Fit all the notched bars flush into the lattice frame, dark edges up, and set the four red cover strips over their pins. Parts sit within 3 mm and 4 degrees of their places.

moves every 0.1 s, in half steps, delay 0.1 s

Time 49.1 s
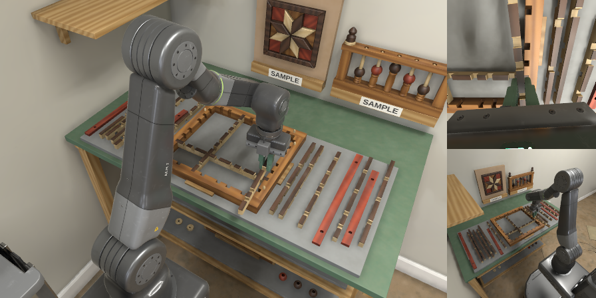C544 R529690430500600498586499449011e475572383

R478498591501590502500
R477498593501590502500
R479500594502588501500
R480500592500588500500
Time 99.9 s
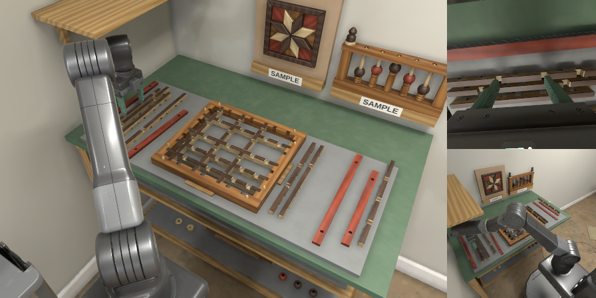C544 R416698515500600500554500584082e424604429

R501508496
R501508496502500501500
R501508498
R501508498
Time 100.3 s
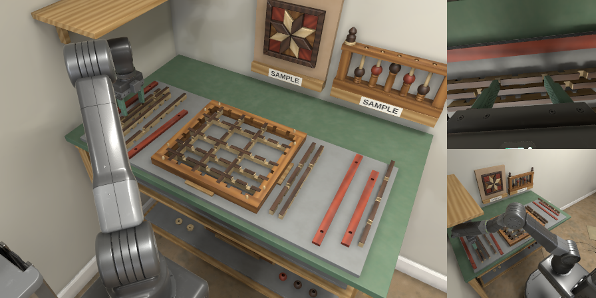C544 R416701514500600500554500584082e424605430

R501508498
R501508498
hold
hold
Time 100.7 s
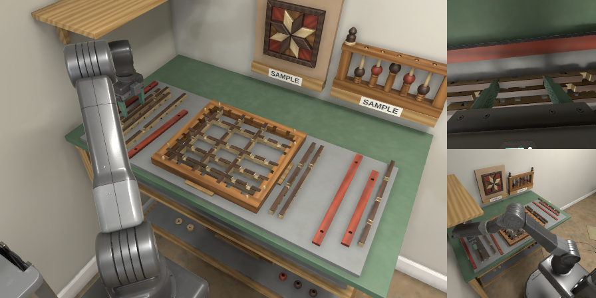C544 R416703515500600500554500584082e424606430

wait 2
R501498498500500500460
R501498498500500500460
R501498496500500500460
hold
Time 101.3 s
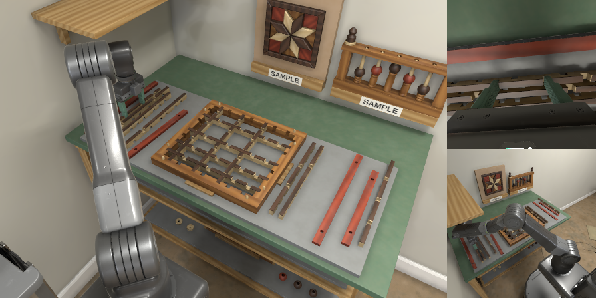C544 R416703515500600500554500584079e424606430

R499498498500500500490
R499498498500500500490
R501498498500500500490
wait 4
R501498498500500500510
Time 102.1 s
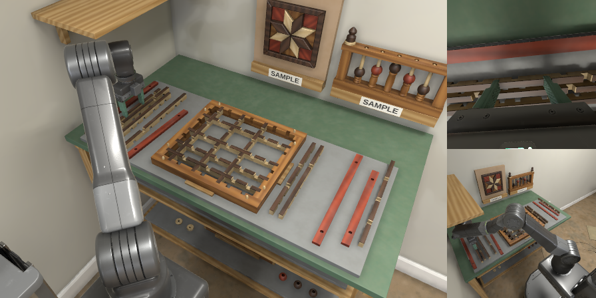C544 R416703515500600500554500584079e424606430

R501498498500500500503
R501492496
R501482496
R501472498
R501470498
R501478498
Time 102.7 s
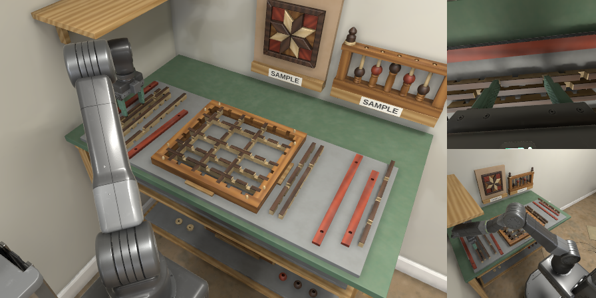C544 R416700515500600500554500584082e424605429

hold
hold
hold
R501500496
R501504496
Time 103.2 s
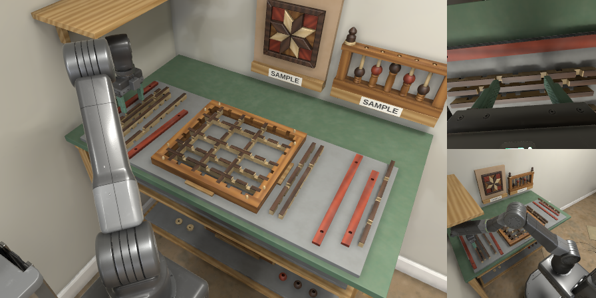C544 R416698515500600500554500584082e424604429

R501506496
R501508496
R501510496
R501510498
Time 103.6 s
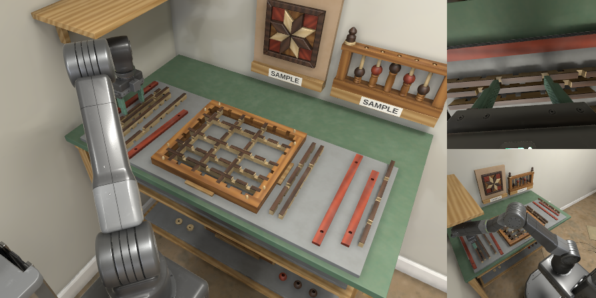C544 R416699514500600500554500584082e424604429

R501508498
R501508498
R501508496
R501508498
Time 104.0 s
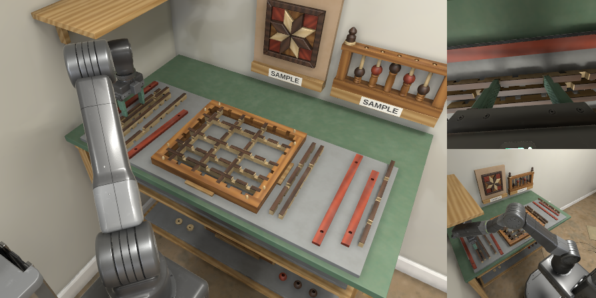C544 R416702514500600500554500584082e424605430

R501504498
hold
hold
hold
hold
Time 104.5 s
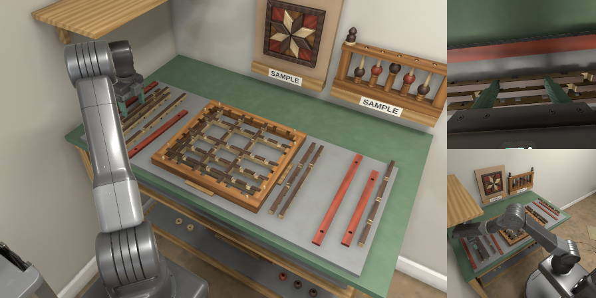C544 R416703514500600500554500584082e424606430

R501498498500500500460
R501498498500500500460
R501498498502500501460
hold
R501498496500500500460
R501498498500500500490
R501498498500500500490
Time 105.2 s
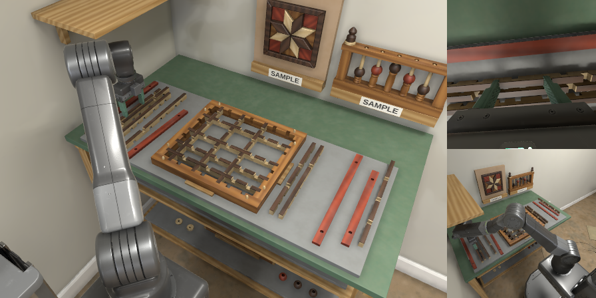C544 R416703514500600500554500584079e424605430

R501498498500500500490
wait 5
R501482498
R499468498
R499462496
R502470494
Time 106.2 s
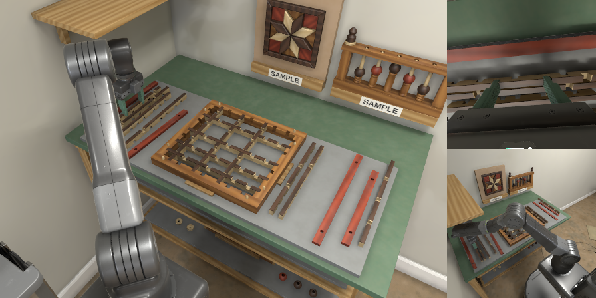C544 R416700514500600500554500584079e424604429

R508480494
R520492489
R546498473
R573498457
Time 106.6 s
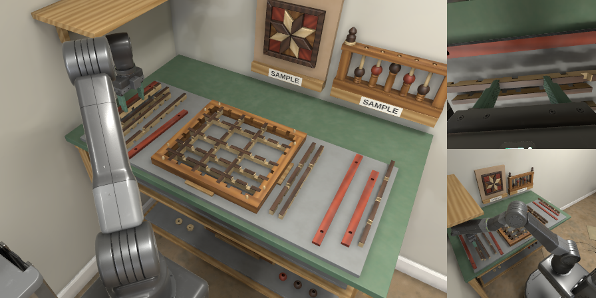C544 R418696513500600500554500584079e425602428

R596496443
R608496435
R615498433
R615496433498500499500
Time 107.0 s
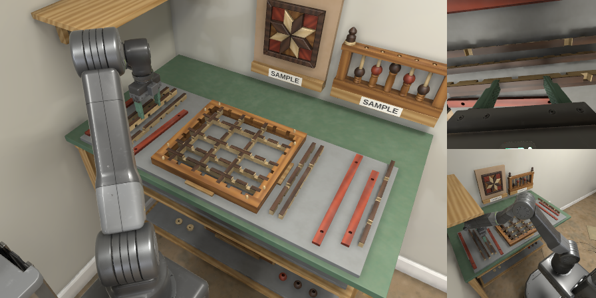C544 R436696502500600500554500584079e435592421

R613480433
R615466433
R615466431
R615478431498500499500
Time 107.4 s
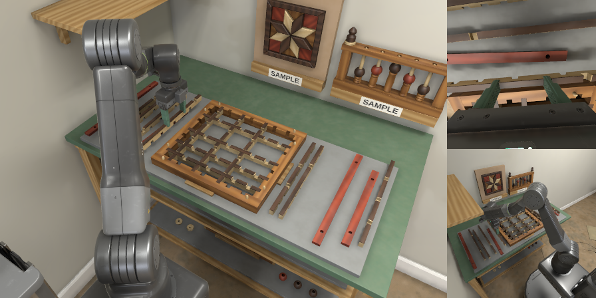C544 R461693488500600500554500584079e447584412

R615488433
R615494433498498499500
R613498433
R613498433
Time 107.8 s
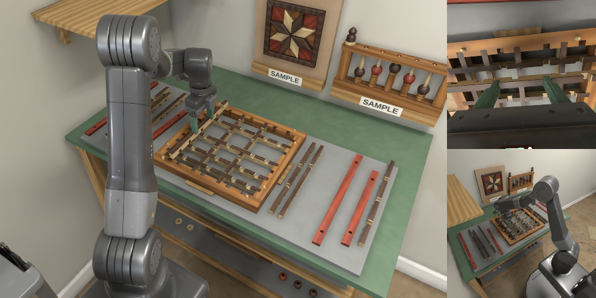C544 R485690474499600499553501585079e458579403

R615498433498500499500
R615498433
R614500435
R610500434
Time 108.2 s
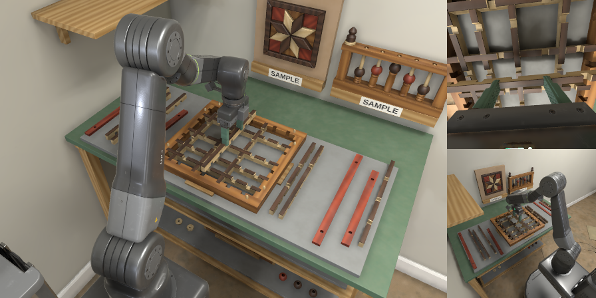C544 R509690460499600498553502585079e468577398

R601506440
R586512450
R556514467
R527510482
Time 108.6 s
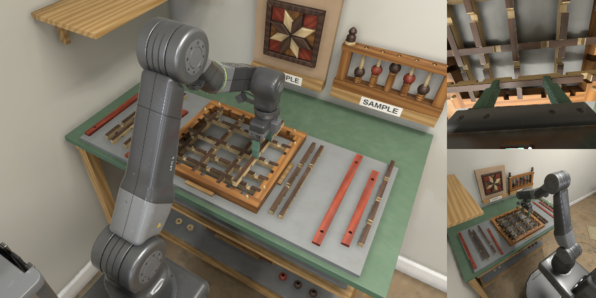C544 R531691447499600498553502585079e478579395

R508504494
hold
hold
hold
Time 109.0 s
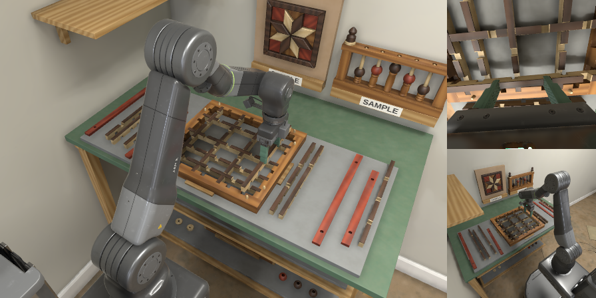C544 R535693445499600498553502585079e481579395

hold
hold
R498500499
R496500501
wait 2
R501498498
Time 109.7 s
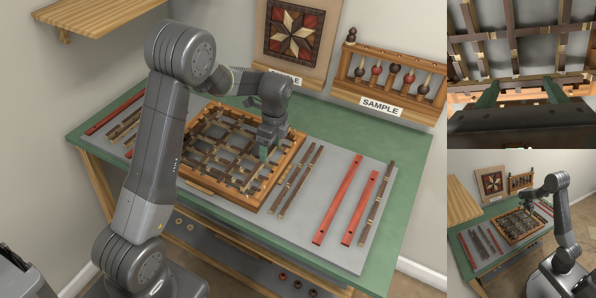C544 R534693446499600498553502585079e481579395

hold
R501502498
R501508498499500502500
R501510498
R500508500
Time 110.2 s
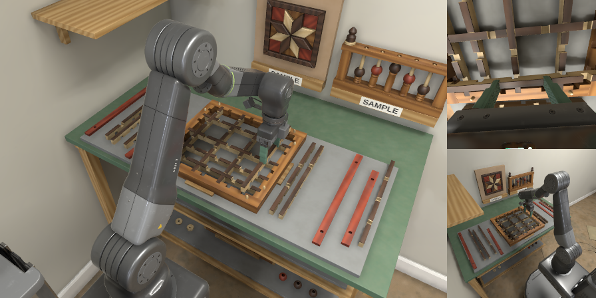C544 R535694445499600498553503585079e481580396

R499504502
R499504502
R499504502501500498500
R500506500503500497500
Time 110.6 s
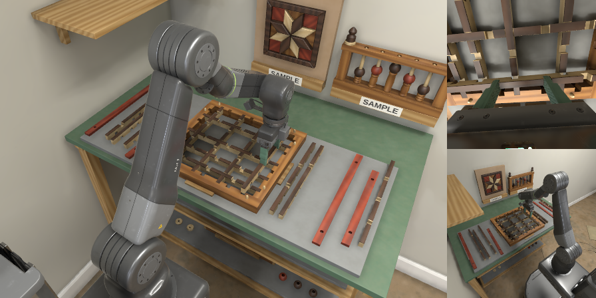C544 R535696446498600498553503585079e482581397

R500508500
R500508500502500499500
R499510498
R499510498
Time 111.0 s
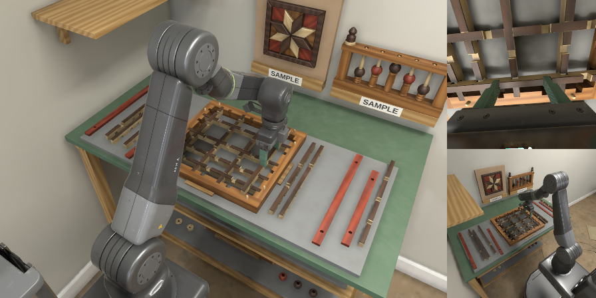C544 R535697446500600499553500585079e482581397

R499512498
R499510498
R498510499
R498510499
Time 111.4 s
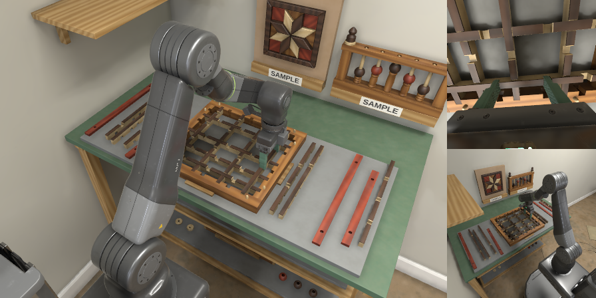C544 R535700446500600500553500585079e482582398

hold
hold
R498498499500500500500
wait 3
R501500498500500500510
R501500498500500500503
